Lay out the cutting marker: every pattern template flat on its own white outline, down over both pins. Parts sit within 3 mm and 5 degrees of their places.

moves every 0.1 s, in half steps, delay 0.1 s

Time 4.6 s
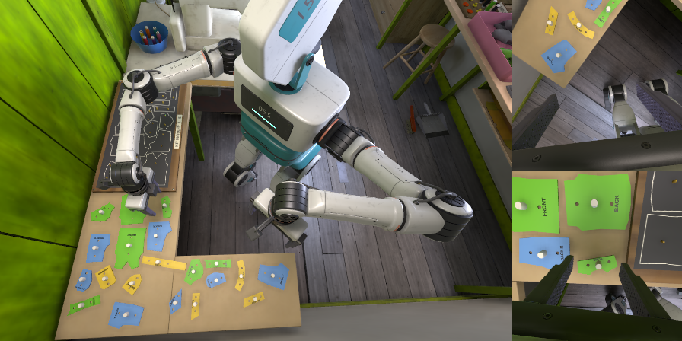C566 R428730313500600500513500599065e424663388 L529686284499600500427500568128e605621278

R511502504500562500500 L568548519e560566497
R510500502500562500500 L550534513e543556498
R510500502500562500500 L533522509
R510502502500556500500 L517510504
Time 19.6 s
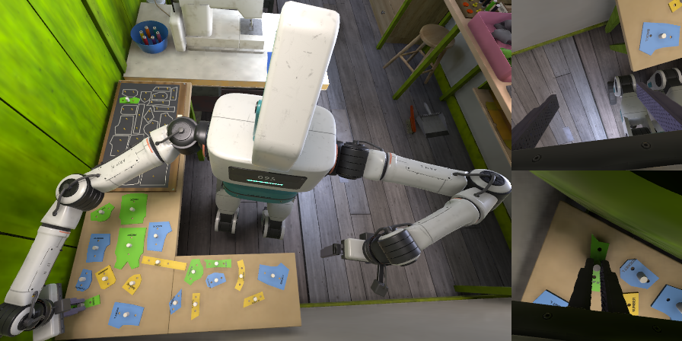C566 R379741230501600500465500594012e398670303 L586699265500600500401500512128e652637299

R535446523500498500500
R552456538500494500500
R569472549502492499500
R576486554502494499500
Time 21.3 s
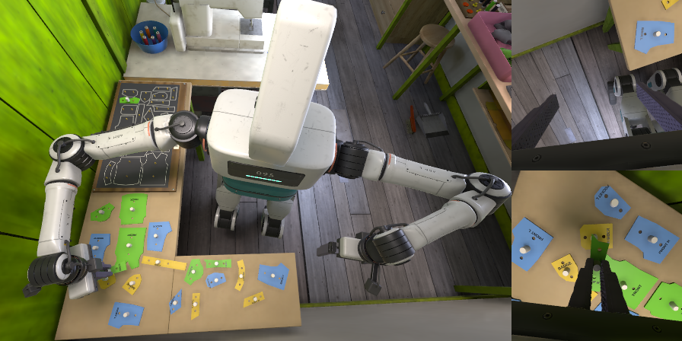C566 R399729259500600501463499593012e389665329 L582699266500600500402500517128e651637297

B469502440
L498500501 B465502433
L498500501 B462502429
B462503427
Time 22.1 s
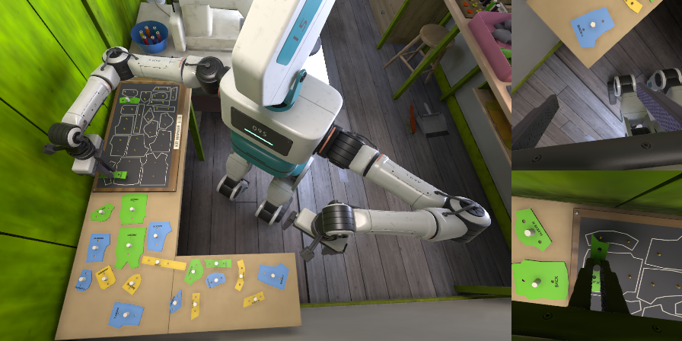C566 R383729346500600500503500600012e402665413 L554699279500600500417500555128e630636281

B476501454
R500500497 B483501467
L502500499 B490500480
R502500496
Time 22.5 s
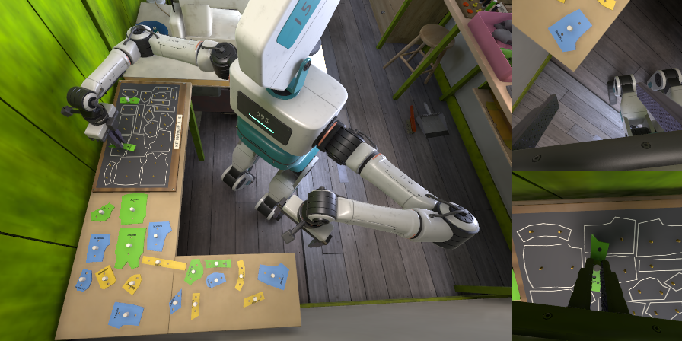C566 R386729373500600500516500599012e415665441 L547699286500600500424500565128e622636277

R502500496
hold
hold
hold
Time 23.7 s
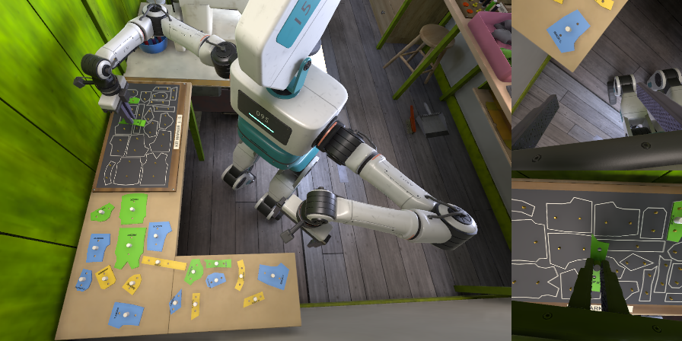C566 R396718397500600500508500600012e425659462 L547699286500600500425500566128e621637277

R534492604502488499500
R533500603502488499500e583478572
R528510594502490499500e582484562
R523520585502492499500e573490548
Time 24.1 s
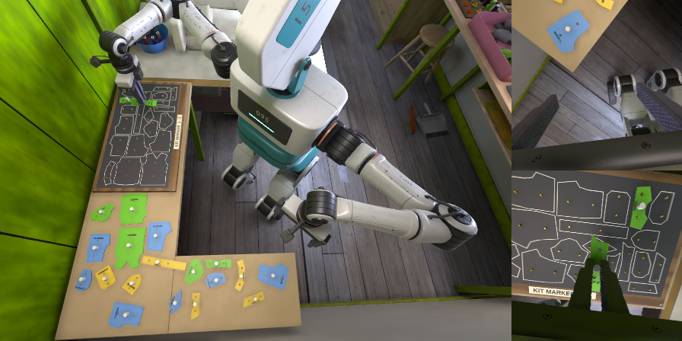C566 R403717419500600500499500600012e443654480 L547699286500600500425500566128e621637277

R517532571502494499500e563486536
R512544555500494500500e549488525
R509552539
R505554525500498500500
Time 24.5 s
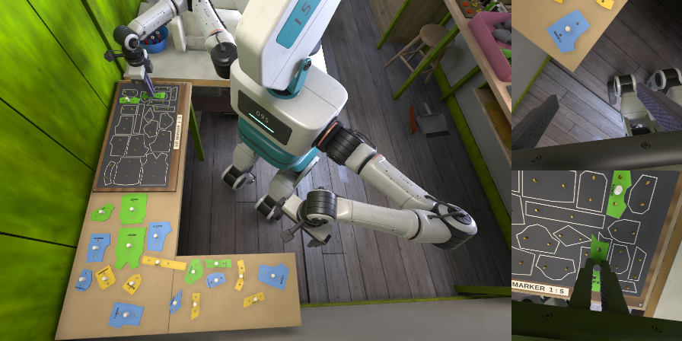C566 R407725434500600500494500600012e457651488 L547699286500600500425500566128e621637277

R503550516
R501540507
R500524503
hold
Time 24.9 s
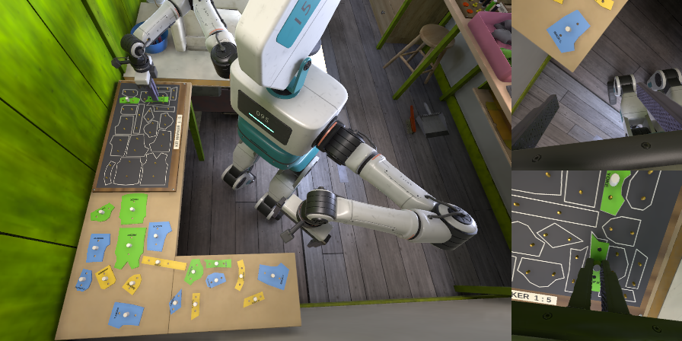C566 R408735437501600501493499600012e458650489 L547699286500600500425500566128e621637277

hold
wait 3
R499498498
hold
hold
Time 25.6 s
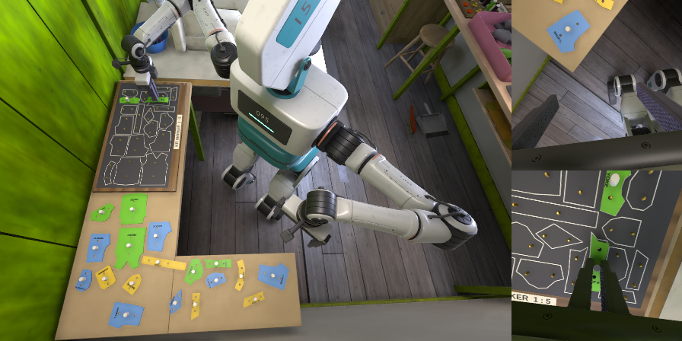C566 R407735436501600501493499600012e458650489 L547699286500600500425500566128e621637277

hold
R502506499
R502514499500498500500
R502518499
R502516499
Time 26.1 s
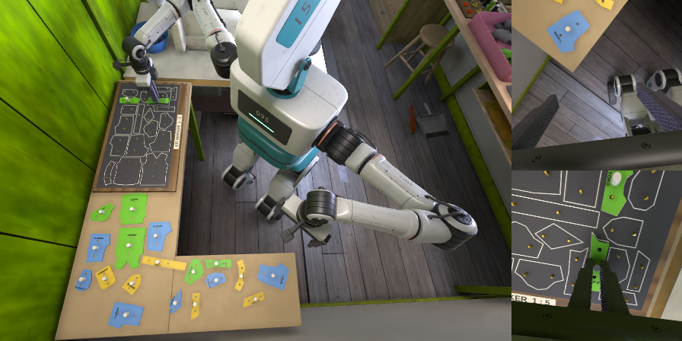C566 R408737436501600501493499600012e458650488 L547699286500600500425500566128e621637277

R500514500
R500512500
R500508500
hold
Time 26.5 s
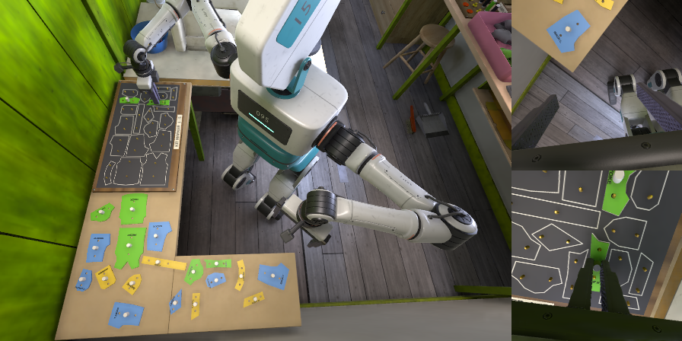C566 R408739436501600501493500600012e457650488 L547699286500600500425500566128e621637277

hold
R500504500500500500514
hold
hold
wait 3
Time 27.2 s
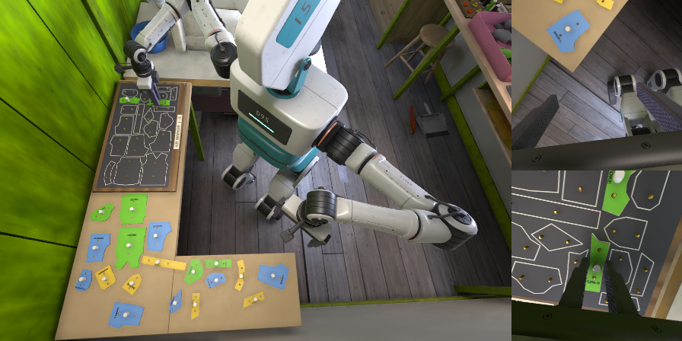C566 R408740436501600500493500600026e457650488 L547699286500600500425500566128e621637277

R500496500
R500492500
R500480500e504508502
R500464500
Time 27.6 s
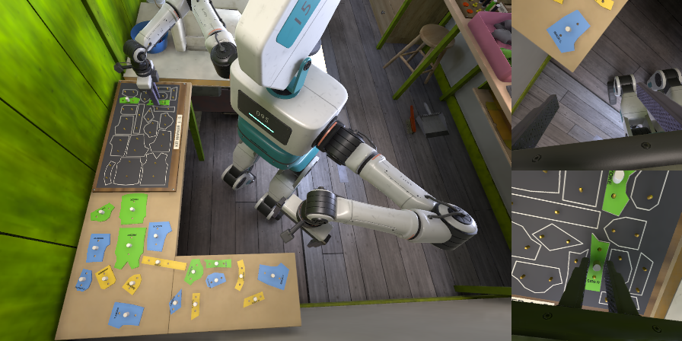C566 R408739436501600501493499600026e457650488 L547699286500600500425500566128e621637277

R500458500
R500464500
R500476500
R500484500
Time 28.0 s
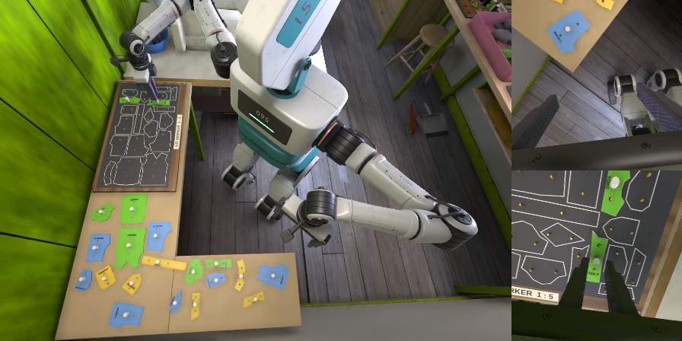C566 R408731436500600500493500600026e459650489 L547699286500600500425500566128e621637277

R500490500
hold
hold
hold
B502500503
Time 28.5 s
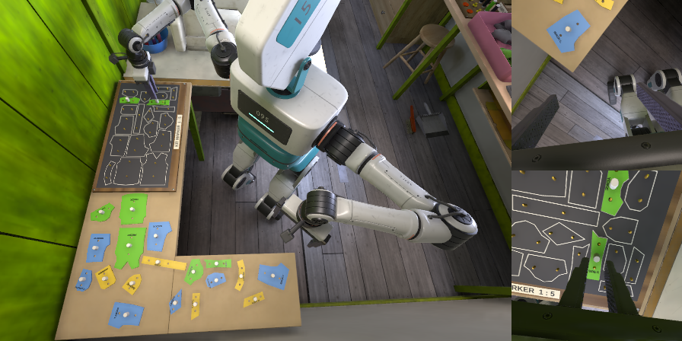C566 R408729436501600500493500600026e459650489 L547699286500600500425500566128e621637277

B507500513
B514500526
B521501540
R499500496 L502502499 B527501551
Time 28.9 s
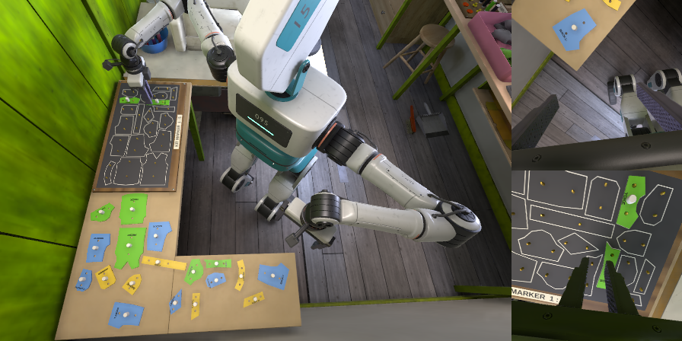C566 R403729426500600500487500599026e453650483 L550699283500600500421500561128e624637278

B532502560
B535502567
R499500498 B537503571
B538503573
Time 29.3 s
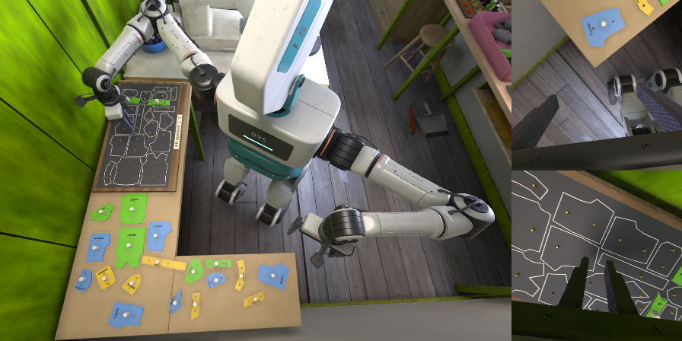C566 R390729386501600501468500595026e429650455 L561699274500600500411500545128e634637283

B537502572
B535502568
B532502561
B527502552
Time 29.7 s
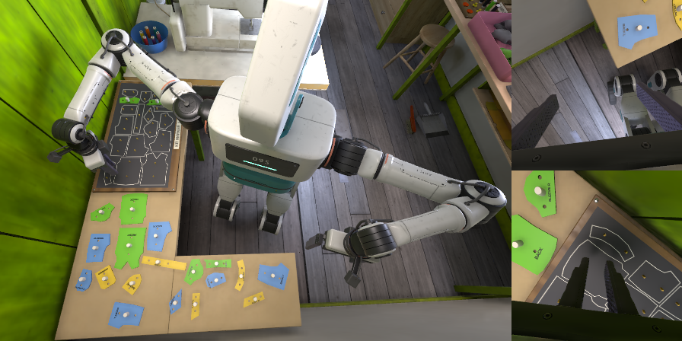C566 R384729339501600501449499586026e408650414 L576699268500600500403500525128e646637292

R501500502 B521501541
B515500528
R498500504 L498498501 B508500515
R498500504
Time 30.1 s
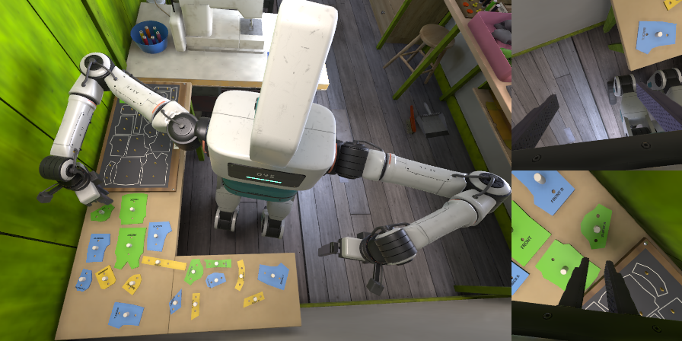C566 R386729315500600501439499580026e400650389 L584699265500600500401500514128e652637298

hold
L500500500
hold
hold
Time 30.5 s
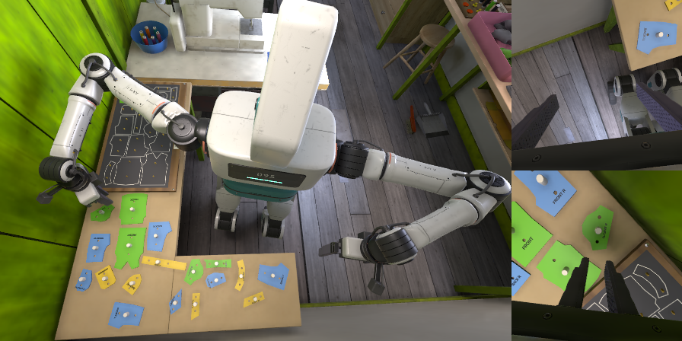C566 R386729315500600501439500580026e400650388 L584699265500600500401500514128e652637298

hold
R504502486500498500500
R512504467500494500500
R517506445500490500500
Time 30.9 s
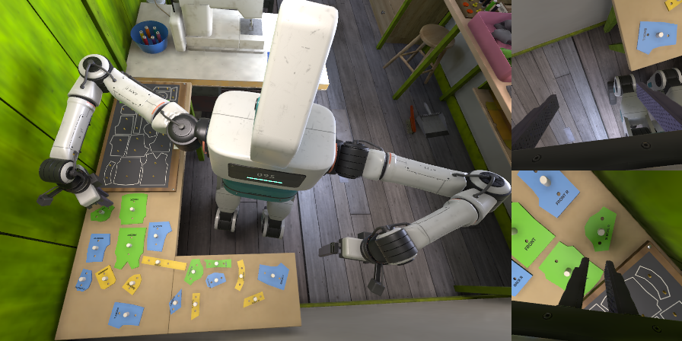C566 R386729313500600501438500579026e399650387 L584699265500600500401500514128e652637298

R524506426500486500500
R530506405500482500500
R535504391500480500500
R536504387500478500500
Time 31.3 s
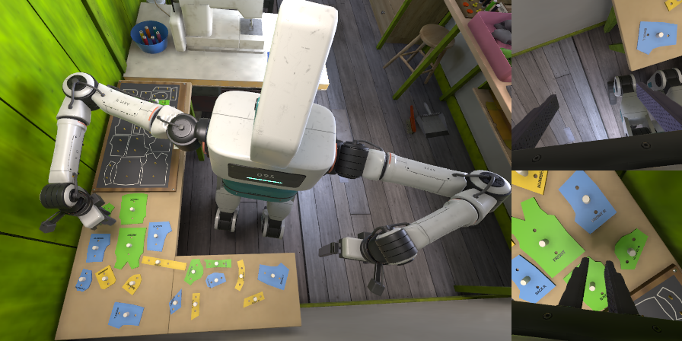C566 R392730295500600501429499571026e391653372 L584699265500600500401500514128e652637298

R538502386498478501500
R537500384497478500500
R537500384497480500500
R538500386498480501500e508518384
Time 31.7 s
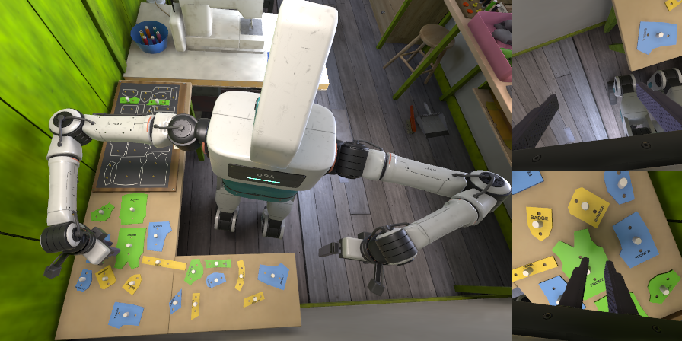C566 R400731270500600501419500558026e386660346 L584699265500600500401500514128e652637298

R538500386498478501500e520512383
R537498384498478501500
R536502387500478500500
R533506398497480500500
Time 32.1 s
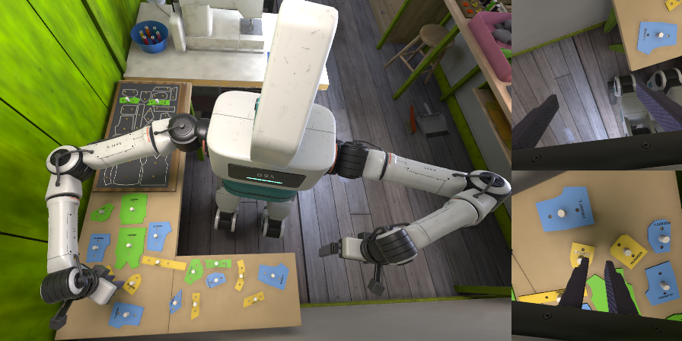C566 R409731244500600501410499544026e391664320 L584699265500600500401500514128e652637298

R528512412497484500500
R521520431498488501500
R515530449498490501500
R509536470497494500500
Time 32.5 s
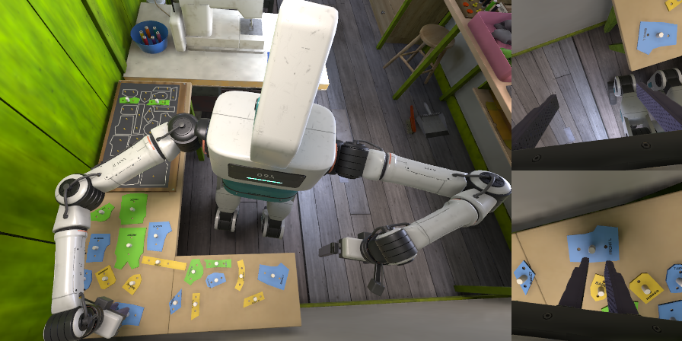C566 R415734226500600501406500534026e401667301 L584699265500600500401500514128e652637298

R504538483
R502534493498498501500
R500528497
R500516500
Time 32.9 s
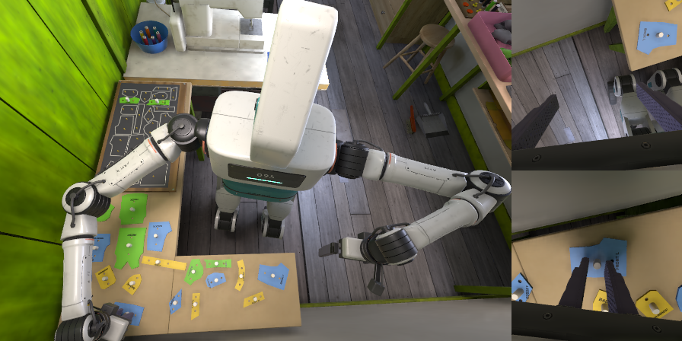C566 R416742223500600501405500531026e404670297 L584699265500600500401500514128e652637298

hold
hold
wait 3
R498500501
hold
